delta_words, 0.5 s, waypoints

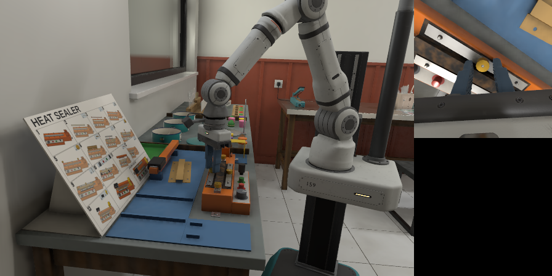R 27 323 838, -1 100 0, -53 0 85, 28. Base. Camera 1201, 1 27 96, 100 -3 0

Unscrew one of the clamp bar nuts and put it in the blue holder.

R right 0 ccw 6 close 28 B500500500
